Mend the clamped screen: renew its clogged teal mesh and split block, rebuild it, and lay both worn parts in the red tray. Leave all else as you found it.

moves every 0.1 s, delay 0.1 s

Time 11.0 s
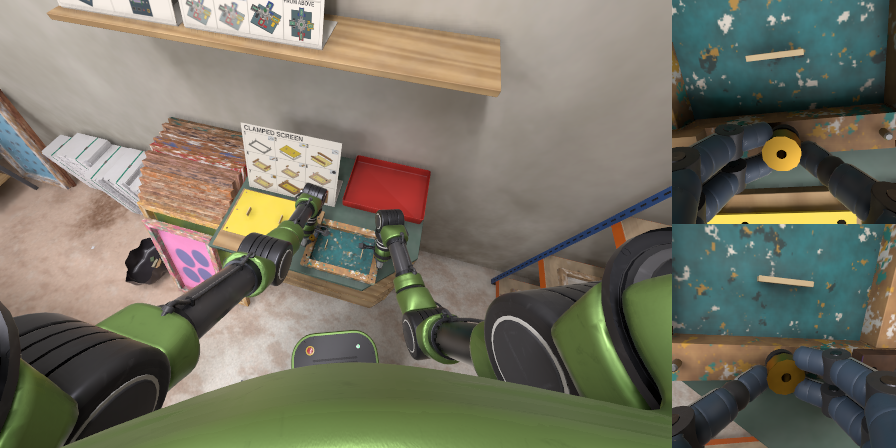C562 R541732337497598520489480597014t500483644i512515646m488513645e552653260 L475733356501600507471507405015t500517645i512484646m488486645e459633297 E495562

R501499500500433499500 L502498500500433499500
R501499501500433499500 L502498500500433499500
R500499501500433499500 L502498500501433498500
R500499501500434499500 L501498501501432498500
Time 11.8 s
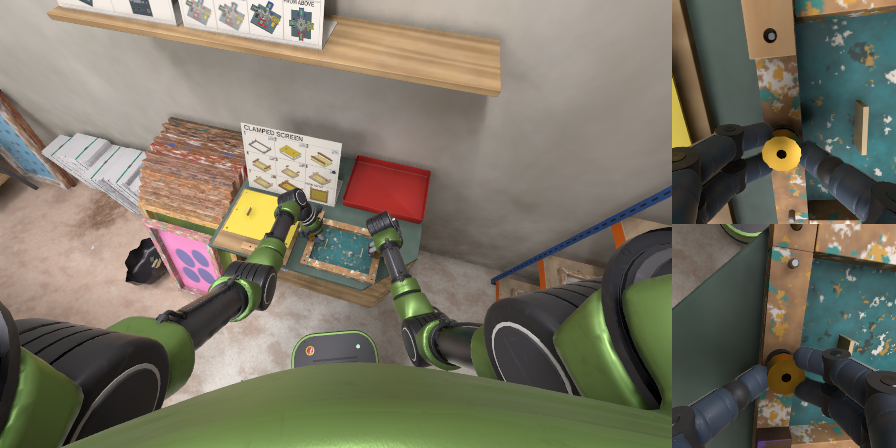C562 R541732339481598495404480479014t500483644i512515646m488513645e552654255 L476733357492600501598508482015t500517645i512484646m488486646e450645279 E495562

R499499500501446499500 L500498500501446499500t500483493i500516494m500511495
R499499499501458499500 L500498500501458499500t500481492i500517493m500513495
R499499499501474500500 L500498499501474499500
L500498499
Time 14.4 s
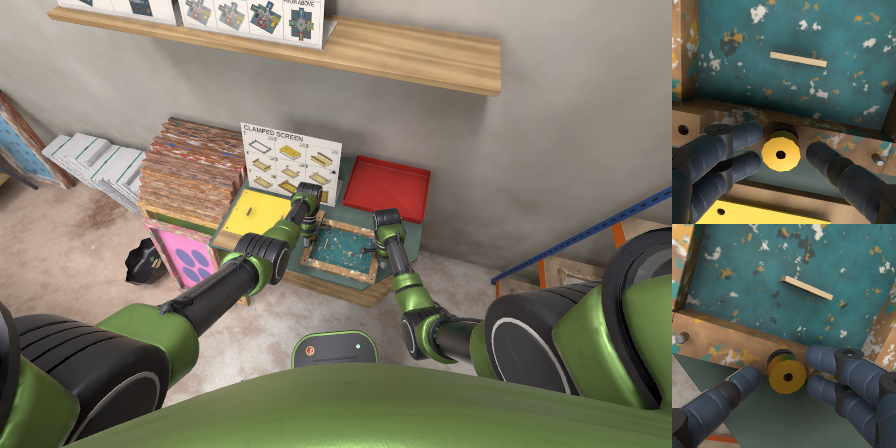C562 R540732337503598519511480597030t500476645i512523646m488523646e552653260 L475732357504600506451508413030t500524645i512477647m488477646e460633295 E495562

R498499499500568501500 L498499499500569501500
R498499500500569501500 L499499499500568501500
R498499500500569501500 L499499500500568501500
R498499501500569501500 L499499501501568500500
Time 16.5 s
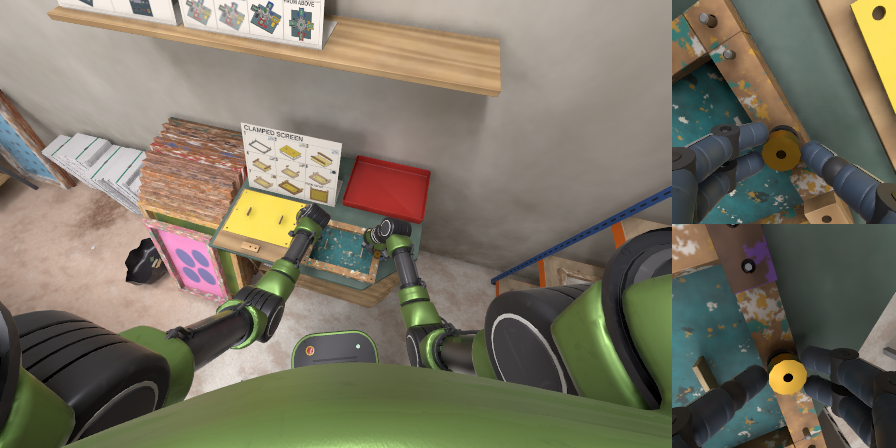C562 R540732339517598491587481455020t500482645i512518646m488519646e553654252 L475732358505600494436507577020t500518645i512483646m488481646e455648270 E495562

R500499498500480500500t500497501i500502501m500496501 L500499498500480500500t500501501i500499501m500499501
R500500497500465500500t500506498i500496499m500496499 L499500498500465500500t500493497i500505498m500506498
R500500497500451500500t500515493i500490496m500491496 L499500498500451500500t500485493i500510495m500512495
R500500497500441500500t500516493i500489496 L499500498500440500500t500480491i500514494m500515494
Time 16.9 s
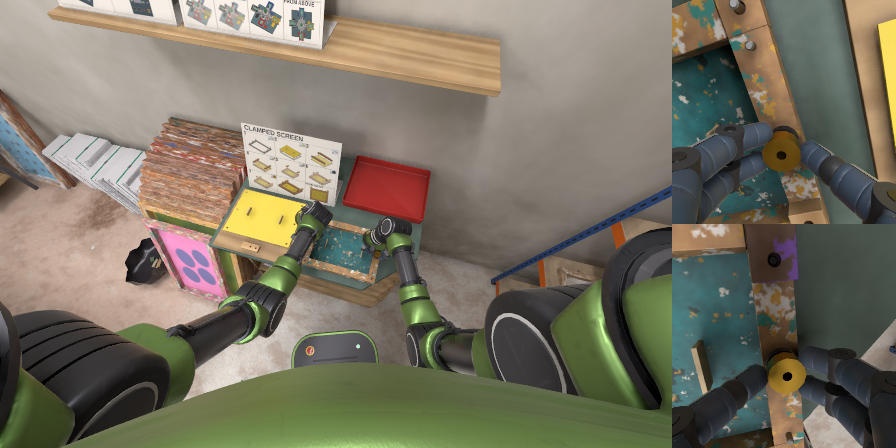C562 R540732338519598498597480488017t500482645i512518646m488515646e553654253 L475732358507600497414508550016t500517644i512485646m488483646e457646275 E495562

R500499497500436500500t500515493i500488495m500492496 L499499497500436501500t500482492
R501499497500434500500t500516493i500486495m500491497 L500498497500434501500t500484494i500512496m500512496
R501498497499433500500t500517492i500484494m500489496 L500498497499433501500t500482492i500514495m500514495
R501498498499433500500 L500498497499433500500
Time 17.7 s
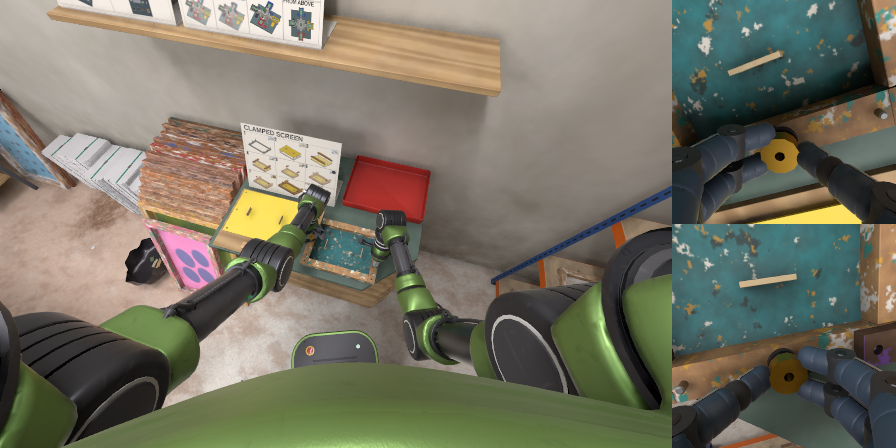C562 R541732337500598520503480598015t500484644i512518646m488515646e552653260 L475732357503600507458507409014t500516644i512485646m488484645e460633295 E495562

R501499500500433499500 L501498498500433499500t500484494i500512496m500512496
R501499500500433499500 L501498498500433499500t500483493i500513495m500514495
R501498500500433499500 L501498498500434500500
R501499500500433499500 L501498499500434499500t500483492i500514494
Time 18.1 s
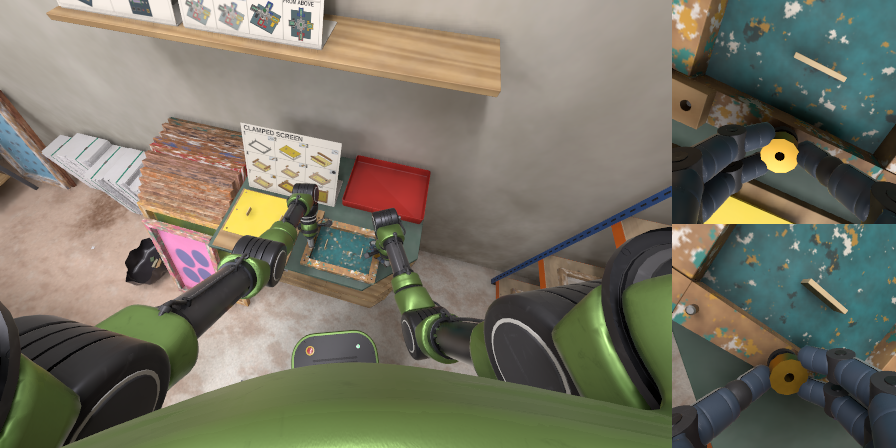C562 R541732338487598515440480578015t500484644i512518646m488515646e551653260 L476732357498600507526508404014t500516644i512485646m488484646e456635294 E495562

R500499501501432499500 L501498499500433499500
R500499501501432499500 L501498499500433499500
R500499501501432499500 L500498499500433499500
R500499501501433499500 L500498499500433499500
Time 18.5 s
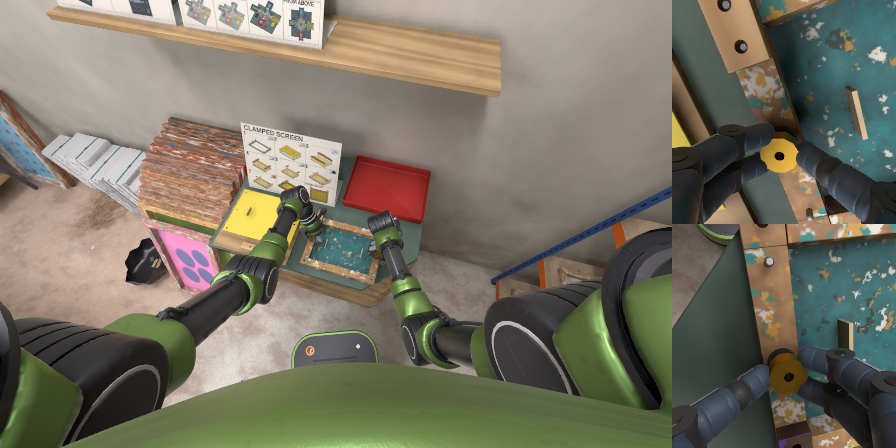C562 R541732338480598502403480512015t500484644i512518646m488515646e552654256 L476732357493600504587508451014t500516644i512485646m488484646e451642284 E495562

R499499501501433499500 L500498500500433499500
R499499501502433499500 L500498500501433499500
R499499501502433500500 L500498500501434500500
R499499501502434500500 L500498500501435500500
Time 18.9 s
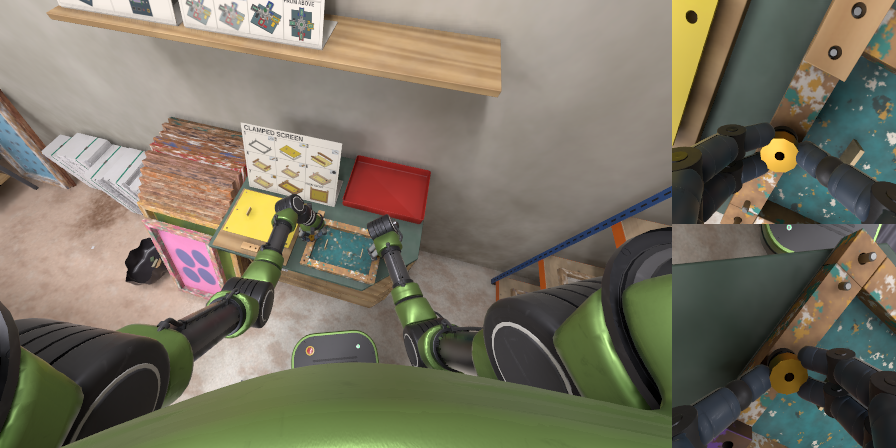C562 R541732338485598487423480439015t500484644i512518646m488515646e553654252 L476732357493600497596508527014t500516644i512485646m488484646e450648273 E495562

R499499501502437500500 L500498500501437500500
R499499501502446500500 L499498501502446500500
R499499501502457500500 L500498501502458500500
R500499501502473500500 L500498501502474500500
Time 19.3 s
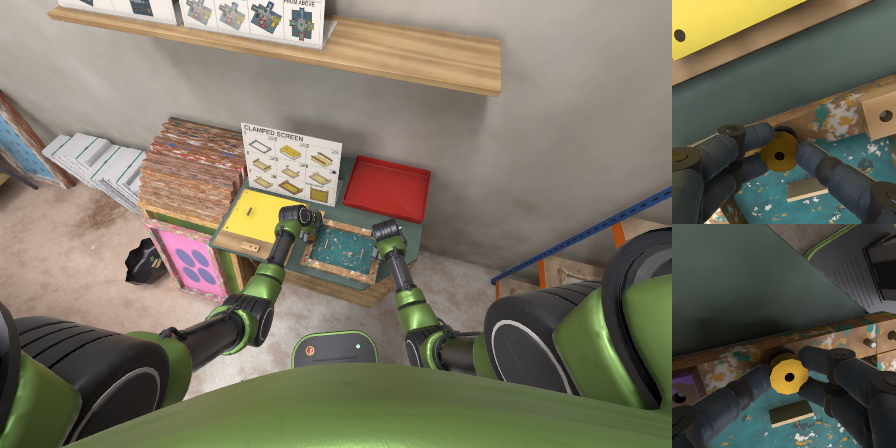C562 R541732339497598481481480404015t500485644i512518646m488515646e554654250 L476732358497600493555507583014t500516644i512485646m488484646e450650266 E495562

Lt500489496i500510496m500510496
hold
R500499500
Li500509497
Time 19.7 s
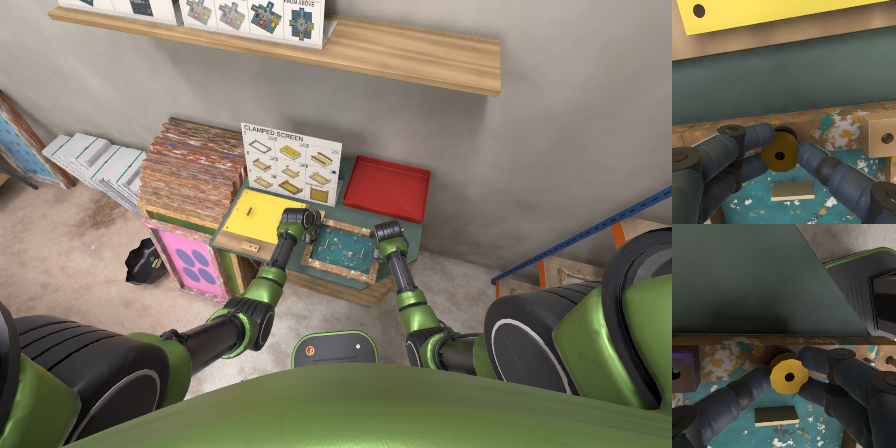C562 R541732339498598481488481403015t500485644i512518646m488515646e554654249 L476732358497600494550507586015t500516644i512485646m488484646e450650265 E495562

hold
R500499500500501500500t500509497i500491497m500494498 Lt500494498i500505498m500505498
R500498500500502500500t500499500i500499500m500499500 L500498499500502500500t500501500i500501500m500501500
R501497500500507500500t500499500i500501500m500501500 L500498499500508500500t500502500i500499500m500499500
R501497500500516500500t500497500i500502500m500503500 L500498499500516500500t500503500i500497500m500497500
R502497499500530500500t500497500i500503500m500504500 L501498498500529501500t500503500i500496500m500496500
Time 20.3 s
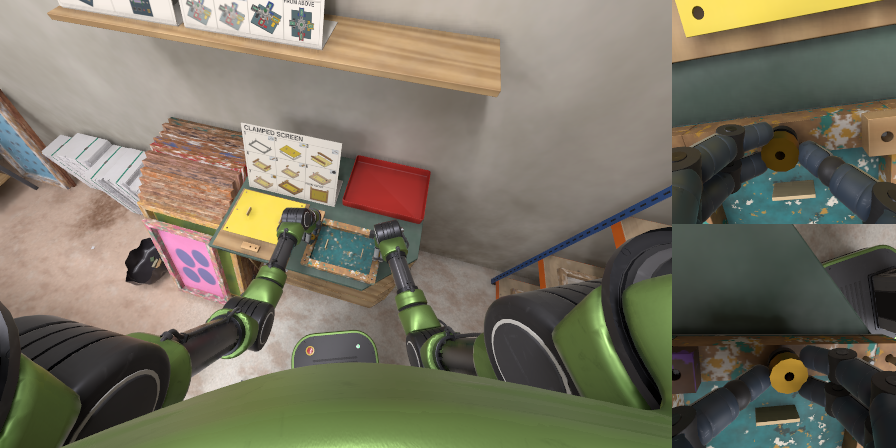C562 R541732339497598481483481403019t500482645i512520647m488517646e553654250 L476732358497600494554507584019t500518645i512483646m488482646e450650266 E495562

R502497498500544500500t500497500i500504500 L501499498500544501500t500503500m500496500
R503498497500555500500i500503500m500502500 L501499497500556500500i500497500
R503499497500562500500t500498500m500502500 L501499498500563499500t500503500i500497500
R502500497500565500500t500497501m500503500 L502499497500565499500i500497500m500499500
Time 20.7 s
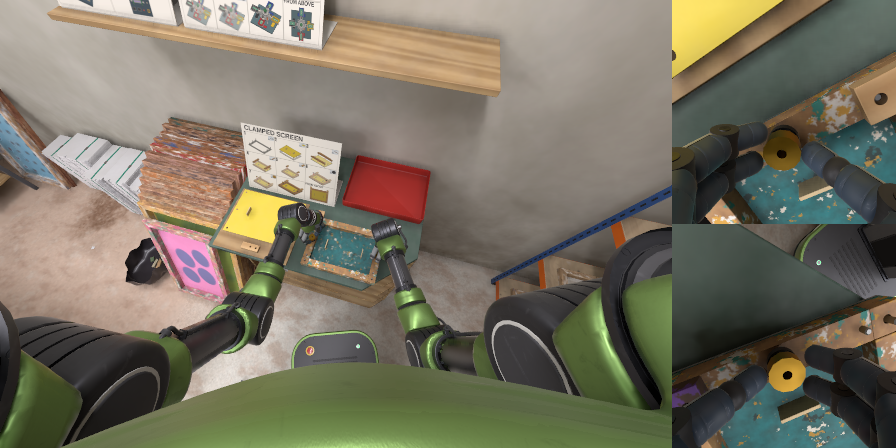C562 R542731339486598486431480431026t500479645i512524647m488521646e553654251 L476732357492600497593508537026t500522645i512479646m488478646e449649271 E495562

R502500497500566499500 L501499498500566499500t500502501m500499500
R501499497500566499500t500497501 L501499497499566499500t500502501
R500499496500566499500 L500499497499567499500i500499500
R499499496500566500500 L499499497499567500500
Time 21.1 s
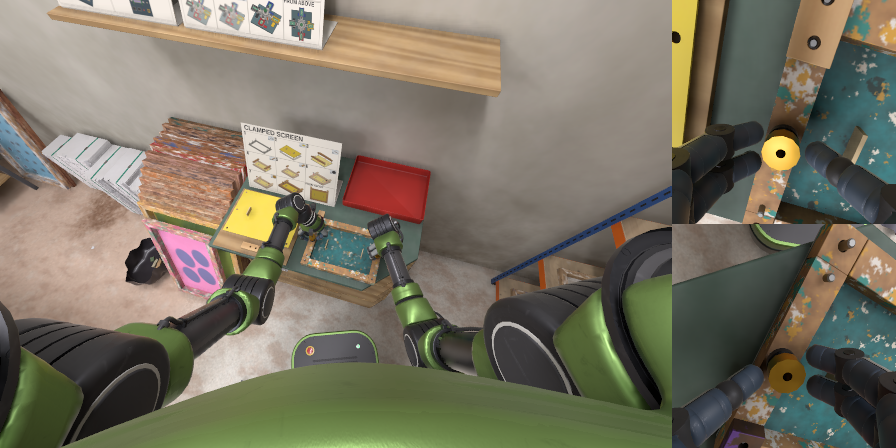C562 R542731338480598498402480490030t500476646i512524647m488523646e552654255 L477732357493600503595507470030t500524645i512477646m488477646e451643282 E495562

R499499496500566500500 L499499497499566500500
R499499497499566500500 L499498497499566500500
R499500496499566500500 L498498497499566501500
R499499498499566500500 L498498498500566501500
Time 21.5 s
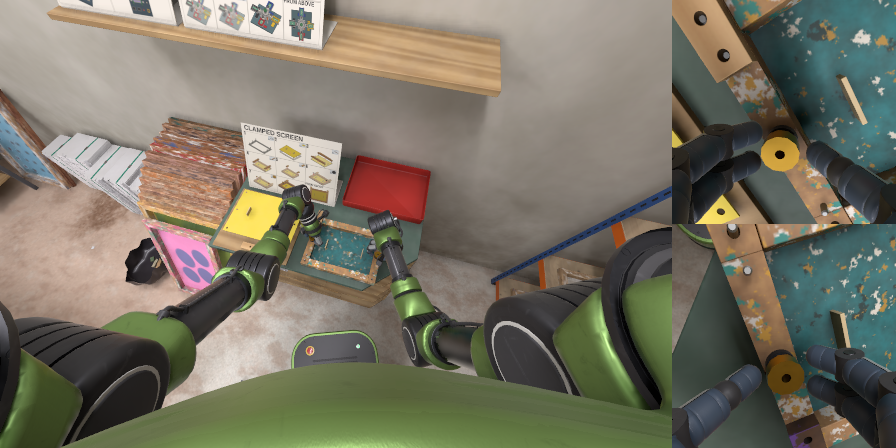C562 R541731337486598514431480569031t500476646i512524647m488523646e552654258 L476732356498600507537507407031t500524646i512477646m488477646e455637292 E495562

R499499498499566500500 L498498498500566501500
R498499498499566500500 L498499498499566501500
R498499498499566500500 L498499499499566501500
R497499499500566500500 L498499499500567501500
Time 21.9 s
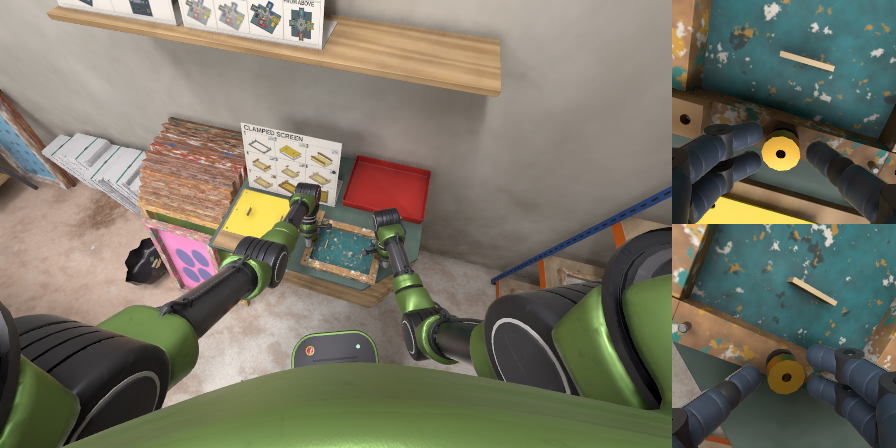C562 R541731337498598519491481598031t500476646i512524647m488523646e552653260 L476732356503600507470508405031t500524646i512477646m488477646e460633295 E495562

R497499499500566500500 L499498499500566501500
R498499499500566501500 L499499499500566501500
R498499499500567501500 L499498499500566501500
R498499500500566501500 L499499500500566501500
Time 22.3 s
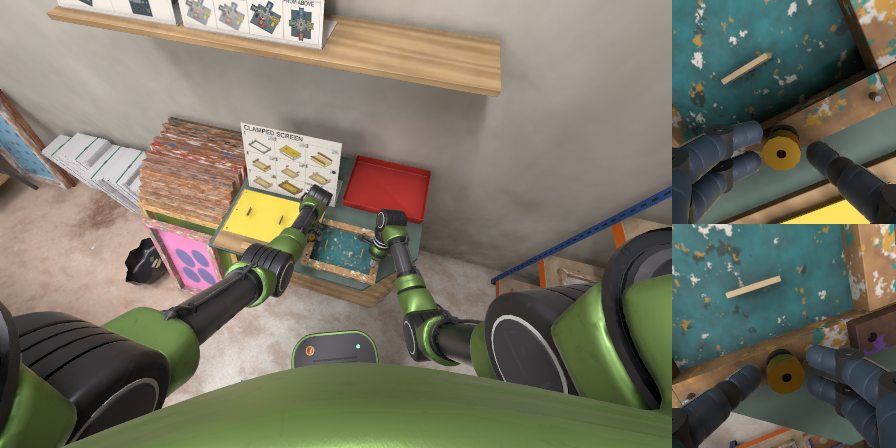C562 R540731337513598515562480576031t500476646i512524647m488523646e553654258 L475732357507600503412507454031t500524646i512477646m488477646e461639288 E495562

R498499501500566501500 L499499500501566500500
R499499501500566501500 L499499500501566500500
R499500501500565501500 L500499500501565500500
R499499501500558500500 L500499500501559501500
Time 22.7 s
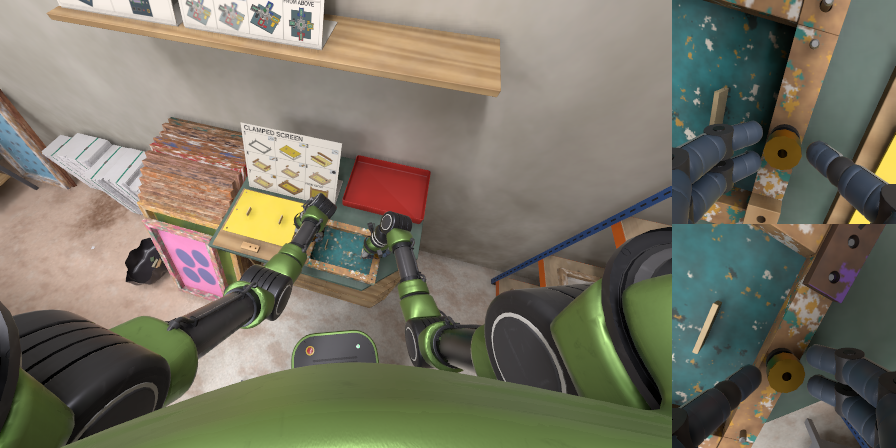C562 R540731338519598502598481509031t500476646i512524647m488523646e553654254 L475731357507600497405508530031t500524646i512477646m488477646e458645276 E495562

R499500501501548500500 L500500500501548501500
R499501500501535500500 L499500500501535500500
R500502500501522500500 L499500500501521499500
R500502499501511500500 L500501499501511499500
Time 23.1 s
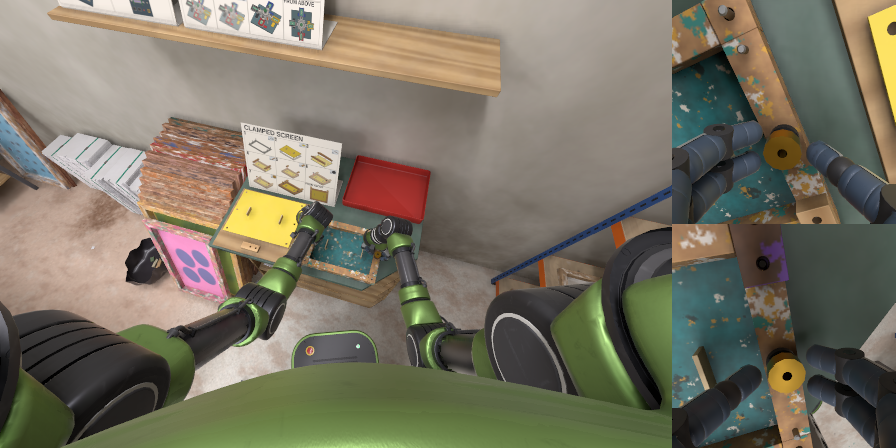C562 R540732338517598491588481457031t500476646i512524647m488523646e553654251 L475732358504600494434507575031t500524646i512477646m488477646e455648270 E495562

R500501499 L500500499
R500500499500501500500
hold
L500500499500500500500
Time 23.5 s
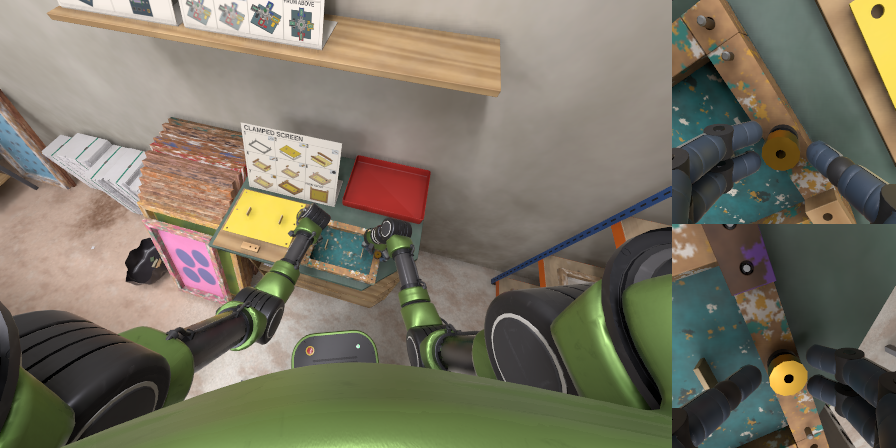C562 R540732338517598491585481452031t500476646i512524647m488523646e553654251 L475732358504600495439507579031t500524646i512477646m488477646e455649269 E495562

hold
L500499499
Rt500505500i500495500m500496500 Lt500496500i500504500m500504500
R500499499500499500500t500506500i500489500m500490500 L500499498500499500500t500495500i500510500m500510500
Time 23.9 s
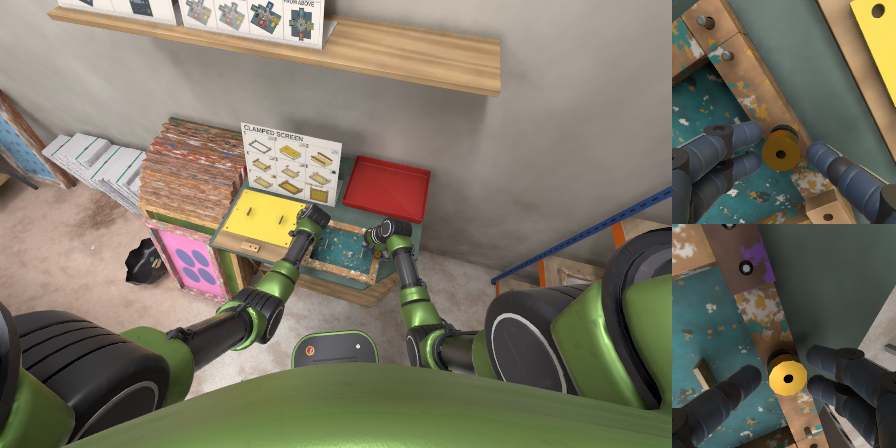C562 R540732338517598490585481452029t500476646i512523647m488523646e553654251 L475732358504600495439507579030t500524646i512477646m488477646e455649269 E495562

R499499499500498500500i500494500 L499500498500498500500t500495500
R499499499500497500500t500506500i500494500m500495500 L499500499500497500500t500495500i500505500m500505500
R499499499501495500500t500502499i500498499m500499499 L499499499500495500500t500499500i500500499m500500499
R499499499501489500500t500509496i500492497m500494497 L499499499500489500500t500491497i500505498m500506498
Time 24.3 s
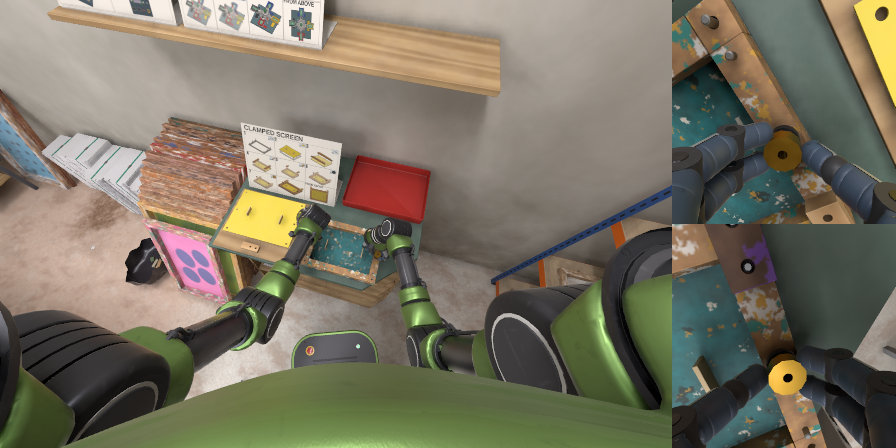C562 R540732338517598491587481455019t500481646i512517647m488517647e553654251 L475732358505600495437507577020t500520646i512484647m488483647e455648270 E495562

R499500498500480500500t500516493i500486494m500487495 L499500499500480500500t500484493i500512495m500513495
R499499497500464500500 L499499498500464500500t500479490i500516494m500517493
R500499497500450500500t500514494m500489496 L499499498500450500500
R500499496500440500500t500513495 L499499498500440500500t500483493i500512496m500516494
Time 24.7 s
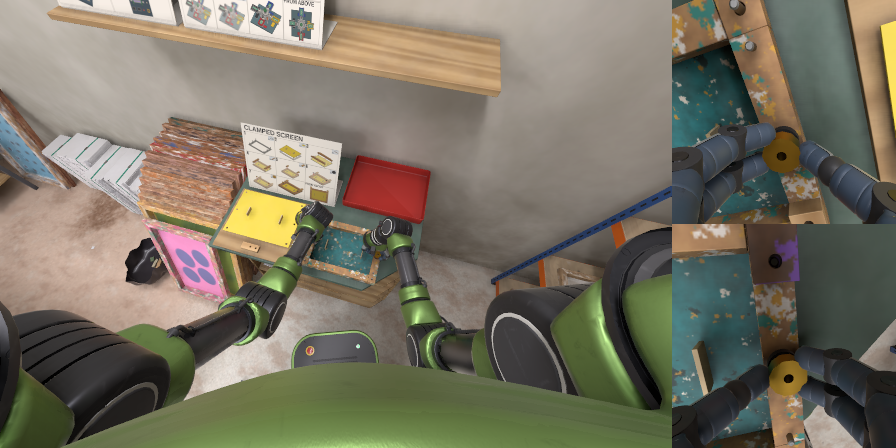C562 R540732338519598498597481489015t500483645i512516646m488515646e553654253 L475732357507600497413508550015t500517644i512486646m488484646e457646274 E495562

R500499496500436500500i500488496 L499498497500436501500t500486494i500510496m500514495
R501498496500434500500t500515494i500486495m500488496 L499498497500434501500t500484494i500512496m500515495
R501498496499434500500t500517493i500485494m500486495 L500498497499434501500t500482493i500513495m500517494
R501499497499434500500t500519491i500483493m500485494 L500498497499434500500t500481492i500514495m500518493
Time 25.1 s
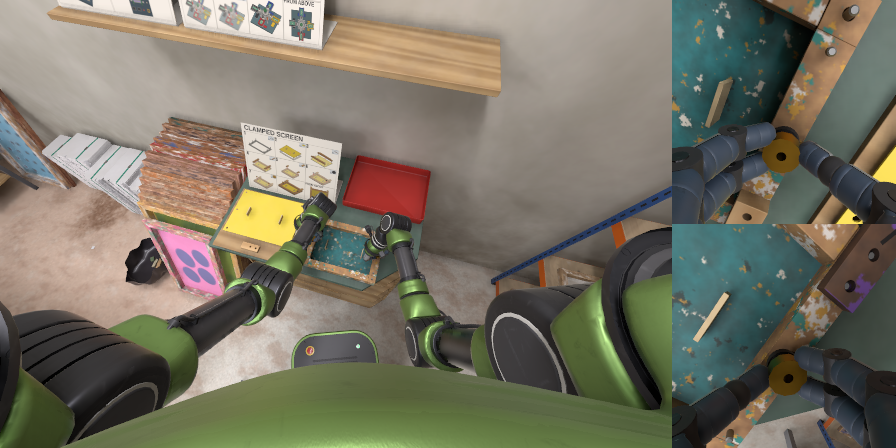C562 R540732337515598513578480560015t500483645i512516646m488515646e553654256 L475732357507600502403508475015t500517644i512486646m488484646e461640285 E495562

R502499497499434499500 L500499497499434500500
R502498497500433500500 L500499497499433500500
R502498498500433500500 L500499497499433500500
R502498498500433500500 L500498497499433500500
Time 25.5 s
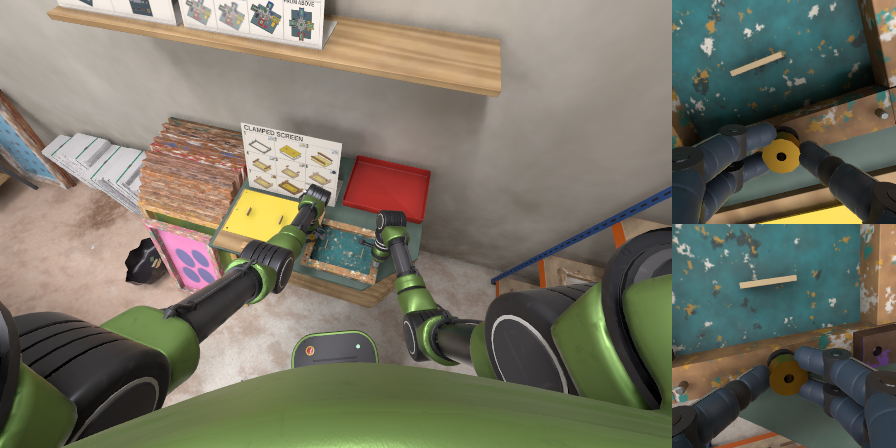C562 R541732337502598520512480597014t500484644i512516646m488515646e552654259 L476732356504600507449508414015t500517644i512486646m488484646e461634294 E495562

R502498499500434499500 L501499497499433500500
R502498499500434499500 L501499497500433500500
R502498500500433499500 L501499497500434499500
R502498500500433499500 L501499498500434499500
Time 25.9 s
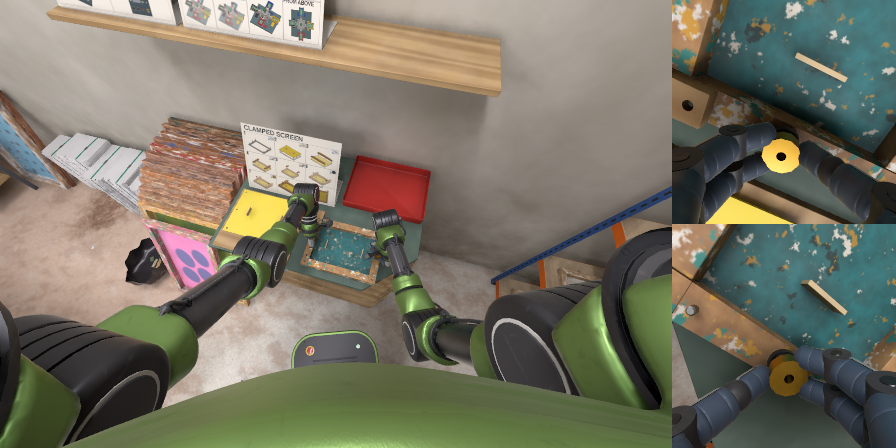C562 R542732337487598516440480577014t500484644i512516646m488515646e552654258 L476732356498600507526508404015t500517644i512486646m488484646e456635293 E495562

R501498500500433499500 L501499498500433499500
R501498501500433499500 L501499499500433499500
R500498501500433499500 L501499499500433499500
R500498501501433499500 L501499500501433499500
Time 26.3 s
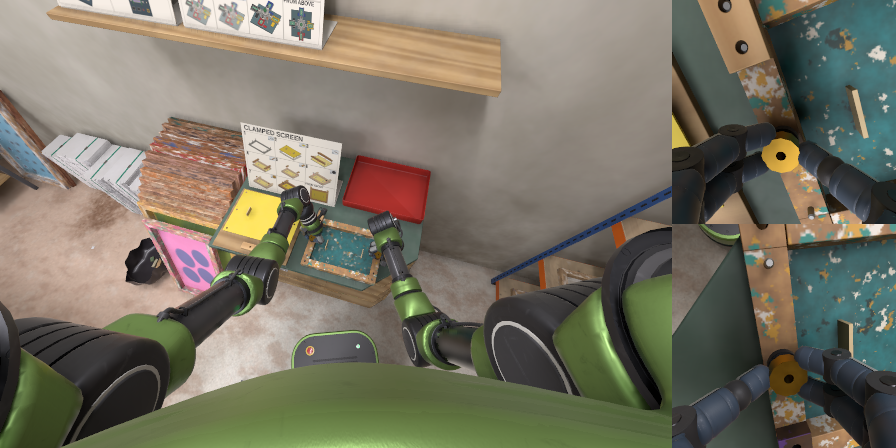C562 R542732337480598502403480511014t500484644i512516646m488515646e552654256 L476732356493600503586507450015t500517644i512486646m488484646e451642284 E495562

R499498501501433500500 L501499500501433499500
R498498501501433500500 L500499500501433500500
R498499501501434500500 L500499500501433500500
R498499501501435500500 L500499501501434500500
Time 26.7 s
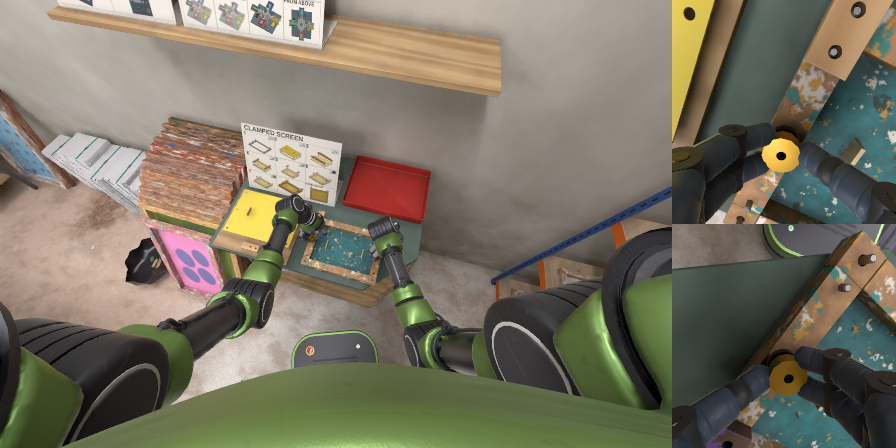C562 R542732338485598487423480439014t500484644i512516646m488515646e553654251 L476732357493600496596508527015t500517644i512486646m488484646e450648273 E495562

R497498501501437501500 L500499501502437500500
R498498501501446501500 L500499501503446500500
R498498501502458501500 L500499501503458500500
R499498501502474501500 L500499501502474500500
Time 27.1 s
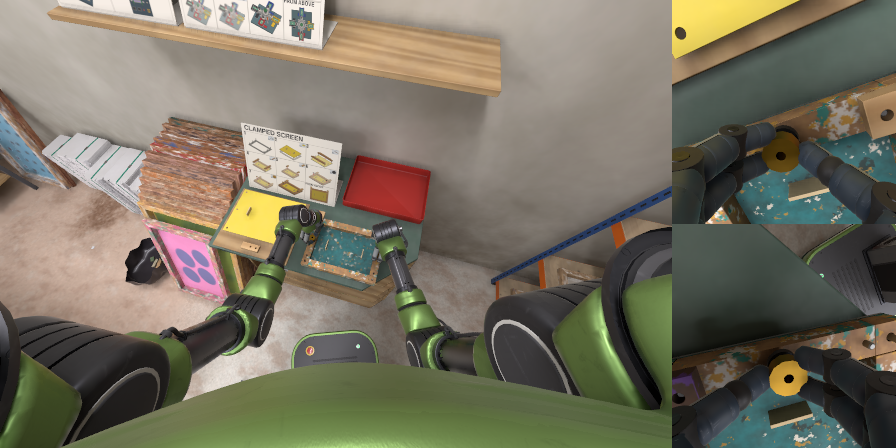C562 R541732338496598481477480405014t500484644i512516646m488515646e554654249 L476732357496600493559508580015t500517644i512486646m488484646e450650266 E495562

Rt500515494i500484494m500487495
Rt500511496i500487495m500490496
Rt500513496m500489496
Rt500515494i500485494m500487495
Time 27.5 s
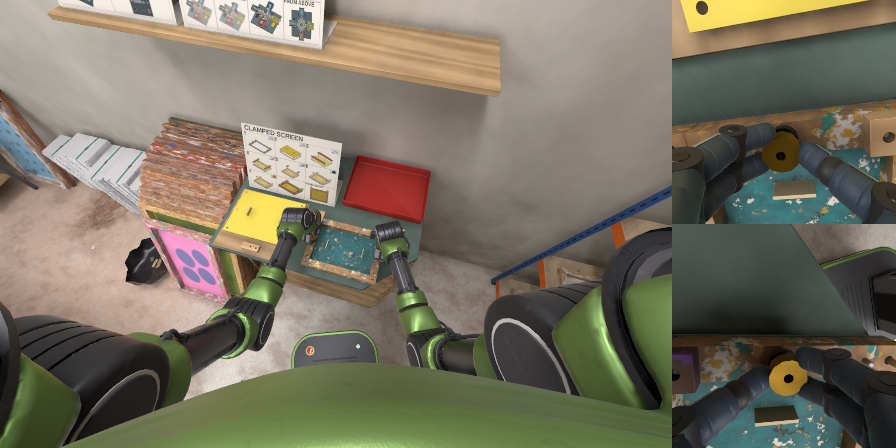C562 R541732339498598482488481402015t500483645i512516646m488515646e554654249 L476732357497600493550507586015t500517644i512486646m488484646e450650265 E495562

Rt500517493i500483493m500486494
R499499499t500518492m500485494 L500499499500500500500
hold
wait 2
R499498499500501500500t500511496i500489496m500491497 L500499500502502501500t500489496i500509497m500512496
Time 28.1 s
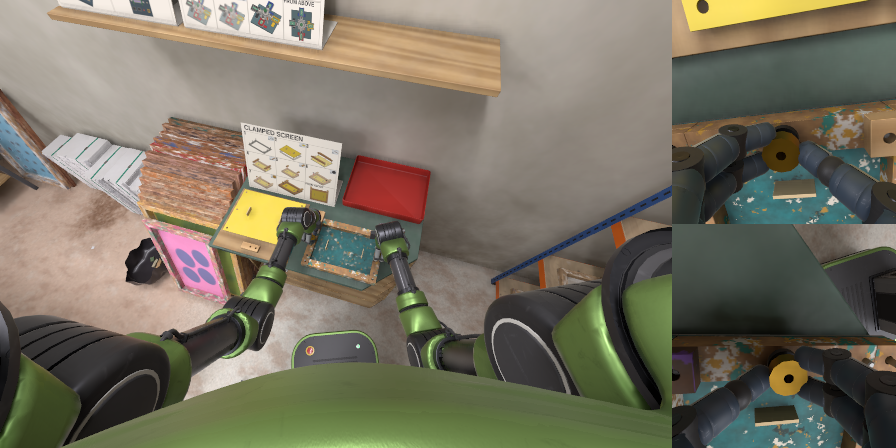C562 R541732339498598482488481402014t500484644i512516646m488515646e554654248 L476732357498600492550508587015t500517644i512486646m488484646e450650265 E495562

R499498499500504500500t500502499i500498499m500498499 L500499500502505501500t500498499i500502499m500502499
R500497499499513500500t500499500i500501500m500501500 L501498500502513501500t500501500i500499500m500499500
R500496499499524500500t500498500i500503500m500502500 L501498500502524501500t500502500i500498500m500498500
R501496499500540500500t500497500i500504500m500503500 L501498499501540501500t500503500i500497500m500497500
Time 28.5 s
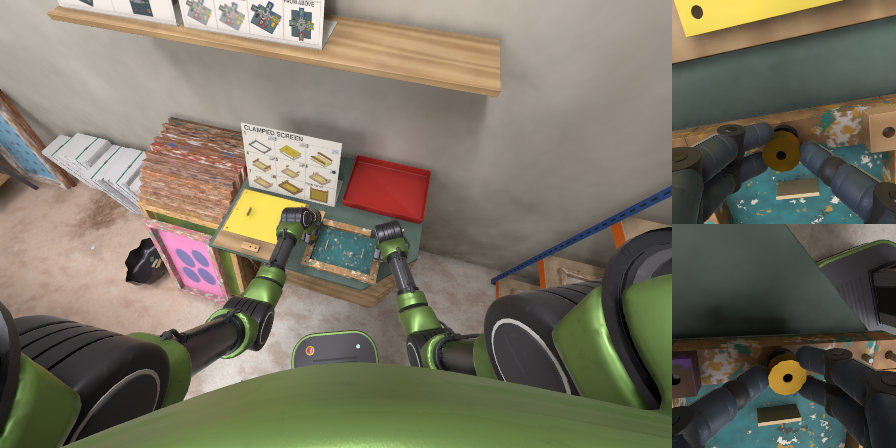C562 R541732339495598481476481405019t500481645i512518647m488517646e553654249 L476732357496600494560507580020t500519645i512483647m488482647e450650266 E495562

R502497498500553500500t500495500i500506500m500506500 L501498498501554501500t500505500i500494500m500495500
R503498498500563500500t500494500i500506500 L501498498501563500500t500506500i500494500m500495500
R503499498500567500500t500496500i500504500 L502498498501568499500t500503501
R503499497500569499500t500499500i500501500m500502500 L501499498500569499500
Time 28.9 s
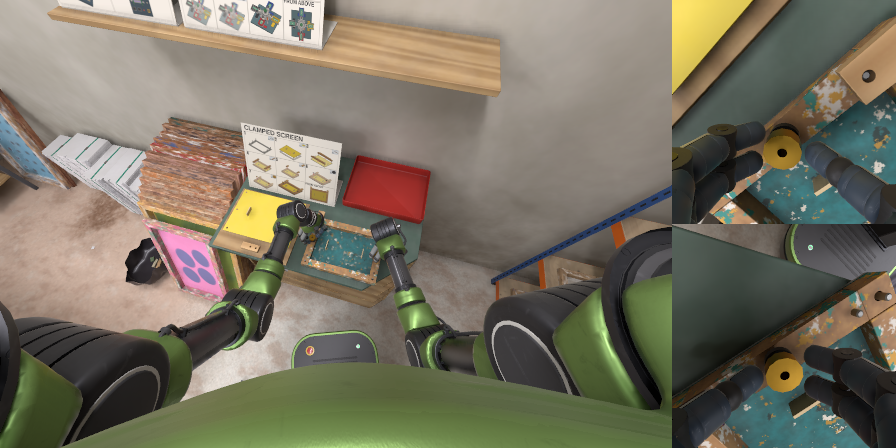C562 R542731338484598489422480441030t500475645i512524647m488522646e553654251 L477731357492600499597508524031t500525645i512477647m488477647e450648272 E495562

R502499496500570499500 L500499497499570499500
R501499496500570499500m500501500 L499498497499570499500
R500499496499570500500 L499498497499570500500
R500499496499570500500t500500501 L498498497499570500500
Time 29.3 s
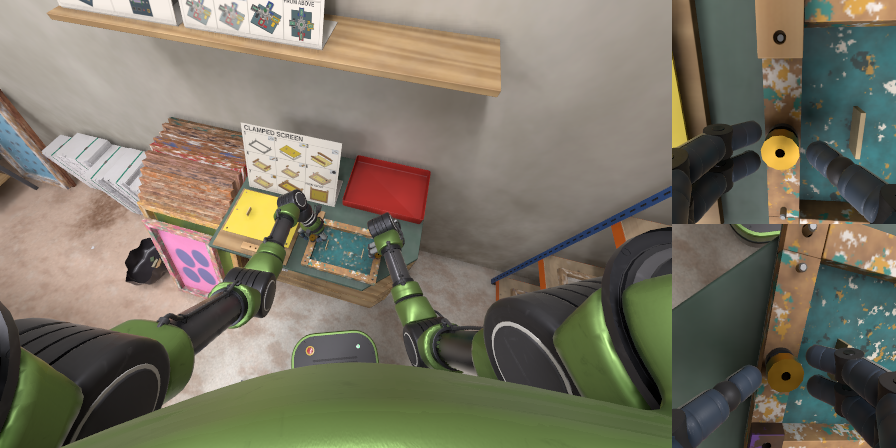C562 R542731337481598504404480518030t500476645i512523647m488523647e552654255 L477731356494600505583507445031t500524646i512476647m488477647e452642284 E495562

R499498497499570500500 L498498497499570500500
R499499496499570500500 L498498498499570500500
R498499497499569500500 L498498498500570501500
R498499498499569500500 L498498498500570501500
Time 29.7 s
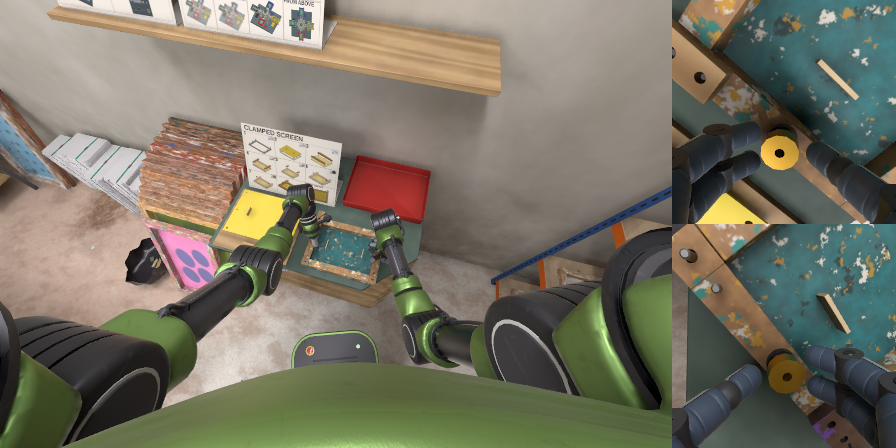C562 R542731337490598517449480584030t500476646i512523647m488523647e552654258 L476731356500600508515507401031t500524646i512476647m488477647e456636293 E495562

R498499498499569500500 L497498498500570501500
R498500498499570500500 L497498499500570501500
R497500498500570500500 L498498500500570501500
R497500499500570500500 L498499500501570501500
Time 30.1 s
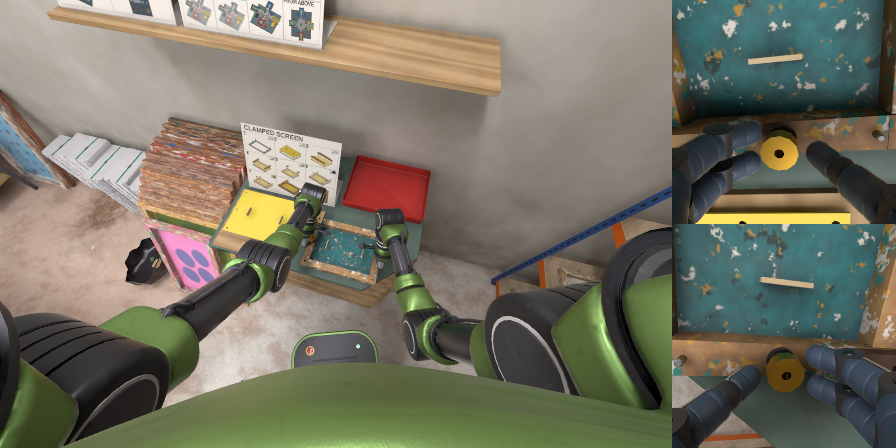C562 R541731337506598519526480594030t500476646i512523647m488523647e552654259 L476731356506600506438508422031t500524646i512476647m488477647e460636292 E495562

R497499500500570501500 L498499500501570502500
R498499501500570501500 L498499500501570501500
R498498501500570501500 L499499501501570501500
R499499501500570501500 L499499500501570501500
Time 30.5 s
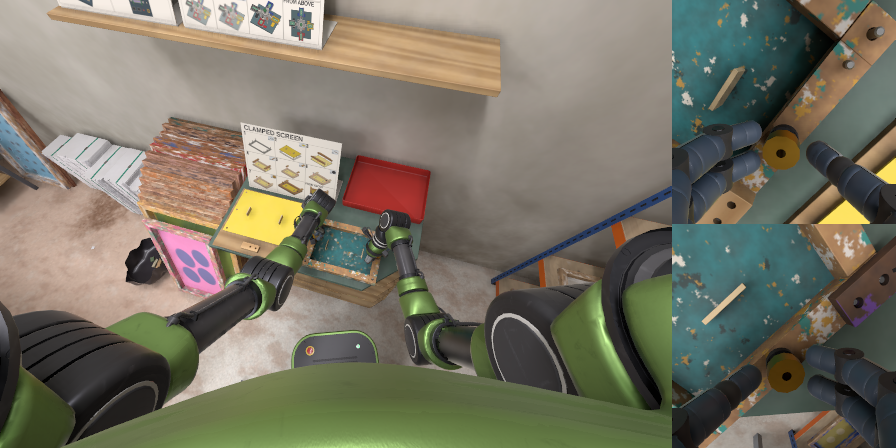C562 R541731338518598509588480544030t500476646i512523647m488523647e553654256 L475731356508600500401508493031t500524646i512476647m488477647e460642282 E495562

R499499501500569501500 L500499500501570501500
R499499501501569501500 L500499500501570501500
R500499501501569500500 L500500501501570500500
R500500501501569500500 L500500501502569500500
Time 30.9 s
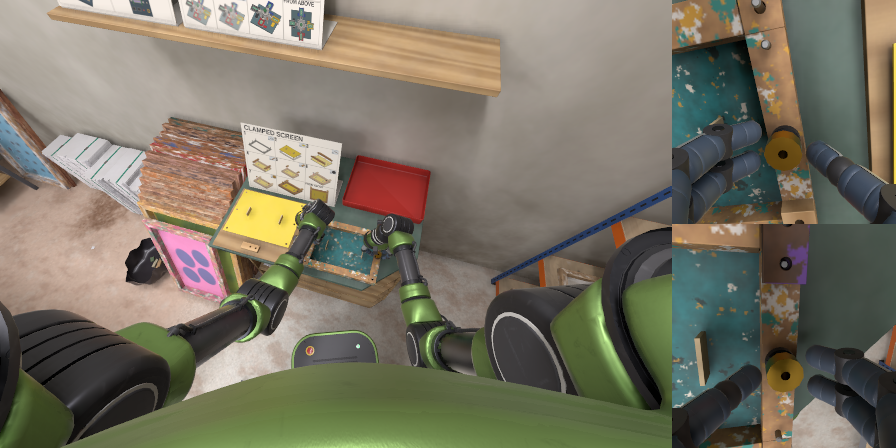C562 R541731338518598493592480466030t500476646i512523647m488523647e553654252 L476731357505600493428508569031t500524646i512476647m488477647e456648271 E495562

R500499502501566500500 L501499501502566499500
R500500501501556501500 L501499501502556499500
R500500501501544501500 L501499501502544499500
R500501500501529500500 L500500500502529499500
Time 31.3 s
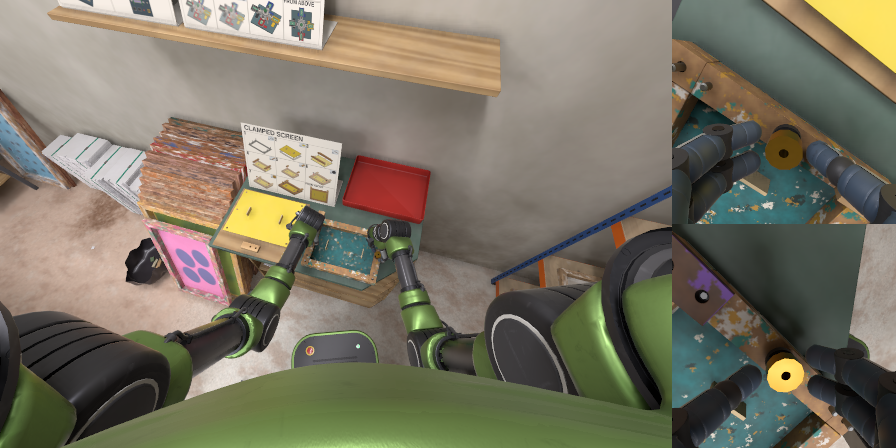C562 R541731339509598483549481415030t500476646i512523647m488523647e554654249 L476731357500600492488508599031t500524646i512476647m488477647e452650265 E495562

R500502499501517500500 L500500499501517499500
R500502499500508500500
L500500499500503500500
hold
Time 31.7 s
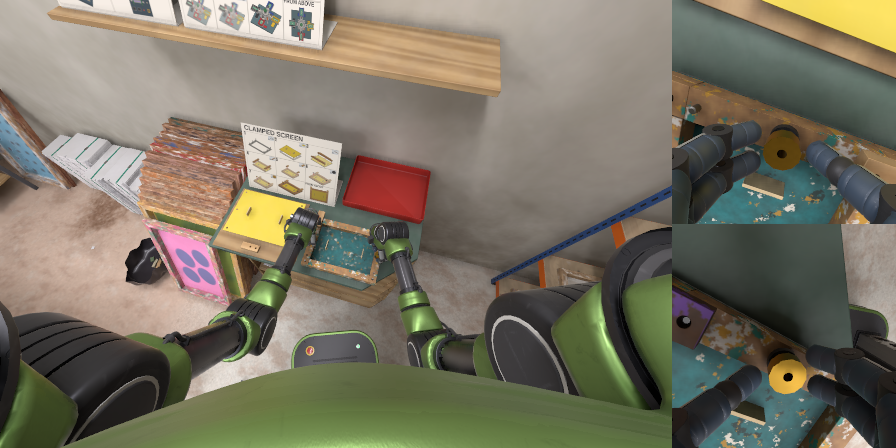C562 R541732339506598482535481408030t500476646i512523647m488523647e554654249 L476731357500600493504507600031t500524646i512476647m488477647e451651264 E495562

R500499499
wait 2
R500499498500499500500t500506500i500494500m500492500 L500499499500499500500t500494500i500509500m500509500
R500499498500498500500m500490500 L499499499500498500500i500511500m500510500
R500499499500497500500t500506500m500495500 L499499499500497500500t500494500i500505500m500505500
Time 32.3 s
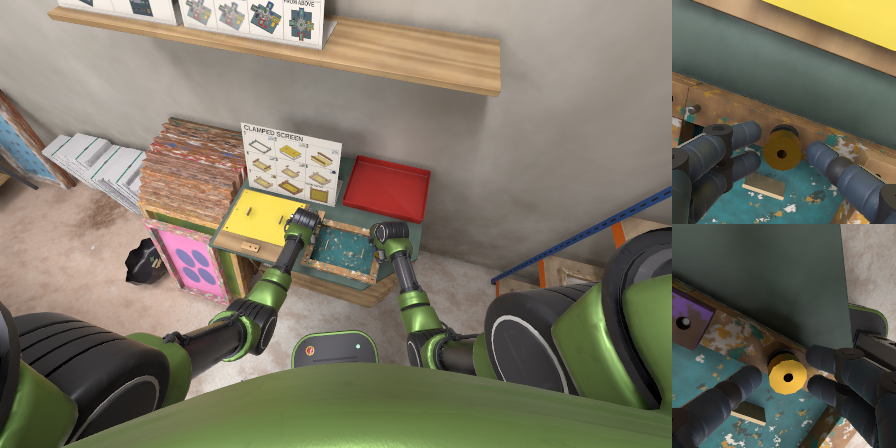C562 R541732339506598482535481408025t500478646i512521647m488520647e554654249 L476731357500600493503507600025t500522646i512479647m488480647e451651264 E495562

R499500499500495500500t500506500i500494500m500495500 L499499499500495500500t500494500i500505500m500505500
R499500499500489500500t500502499i500499499m500499499 L499499499500489500500t500494498i500504499m500504499
R499500498500480499500t500509496i500493497m500492497 L499500499500480500500t500487494i500510496m500510496
R499499498500464500500t500516492i500488495m500487495 L499500498500465500500t500480490i500516493m500516493
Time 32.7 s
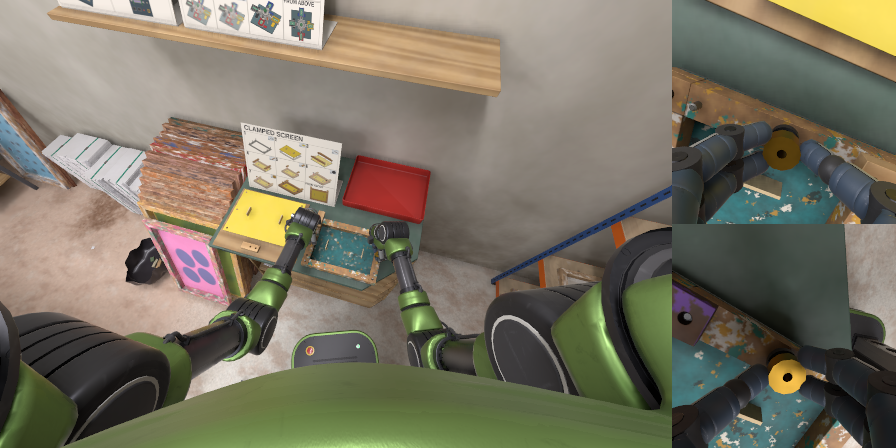C562 R541732338509598483546481413017t500482646i512517646m488516646e553654249 L476731357501600493491507599018t500518646i512484647m488484647e452650264 E495562

R498499497500450500500t500521490i500484494m500484494 L499499498500450500500
R498499497500440500500 L498499498500440500500t500480491i500516493m500516493
R498498497501436500500 L498498498501435501500
R499498497500434501500m500485494 L499498498501434501500
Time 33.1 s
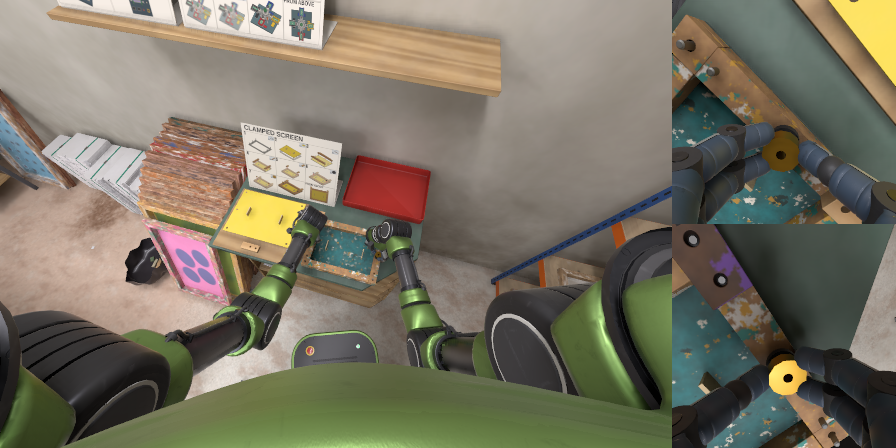C562 R541732338517598490584480450014t500484644i512516646m488515646e553654251 L476732356505600493441508580015t500517645i512485646m488485646e455648269 E495562

R499498496500433501500 L499498498501434501500
R499498497500433501500 L499498498500433501500
R500498497500433501500 L499498498500433500500
R500498497499434500500 L499498498499433500500
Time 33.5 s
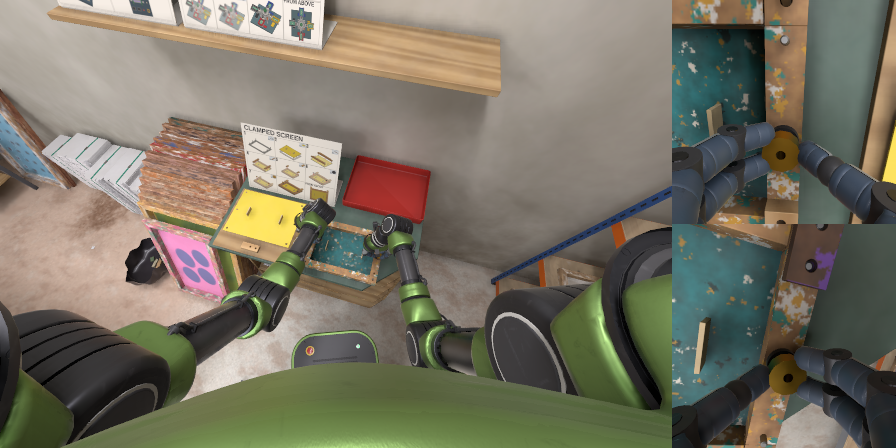C562 R541732337519598506595480524014t500484644i512516646m488515646e553654255 L476732356508600499401508515015t500517645i512485646m488485646e460643280 E495562

R501498497499434500500 L500498498499433500500
R501499497499433499500 L500498498499433500500
R501498498500433500500 L500498498499434500500
R502498498500433500500 L501498499499434500500
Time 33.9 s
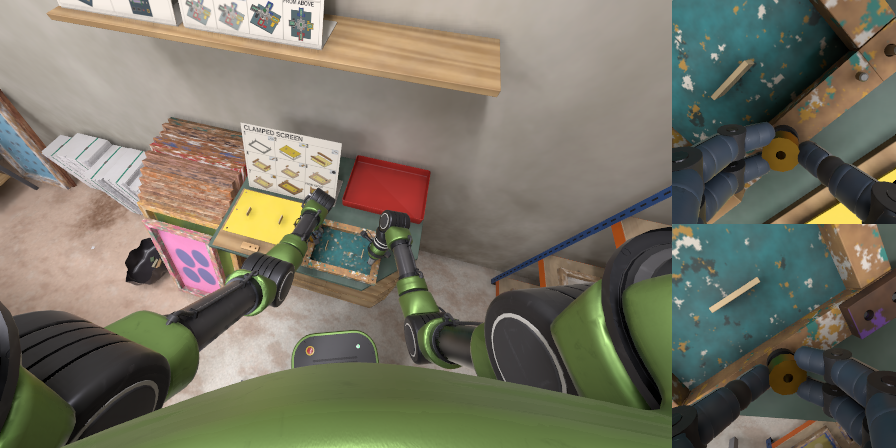C562 R541732337508598518541480589014t500484644i512516646m488515646e552654258 L476732356505600505426507433015t500517645i512485646m488485646e461637290 E495562

R502498499500434499500 L501498499499433500500
R502498499500434499500 L501498499500433499500
R502498499500434499500 L501498499500433499500
R501498500500433499500 L501499499500433499500
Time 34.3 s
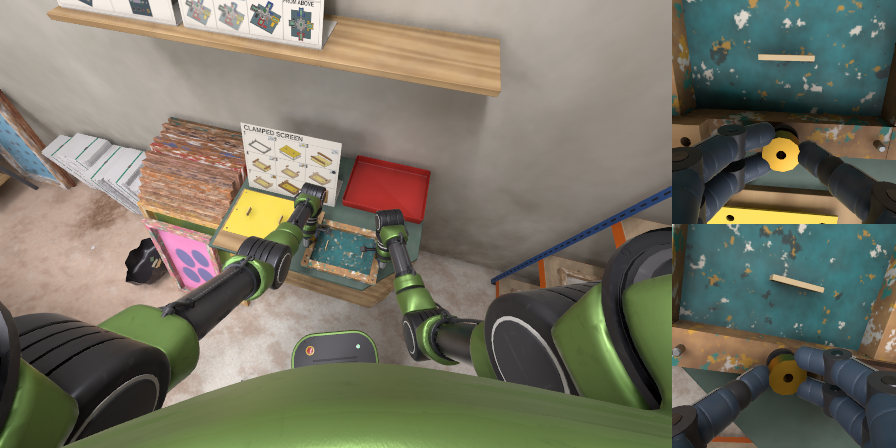C562 R542732337494598519475480595014t500484644i512516646m488514646e552654259 L476732355500600507485507401015t500517645i512485646m488485646e458635294 E495562

R501499500500433499500 L501498500500433499500
R501499500500433499500 L501498500501432498500
R501498500500433499500 L501498500501432498500
R500498501500433499500 L501499501501432498500
